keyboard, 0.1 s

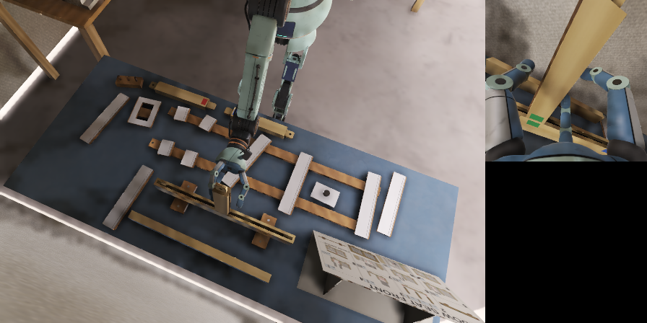R -43 837 240, -31 0 -95, -95 -1 31, 70, tips 0 -62 149, 29 16 146, -30 16 146. Base. Camera 1026, 3 92 38, 100 -3 0

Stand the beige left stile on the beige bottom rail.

-
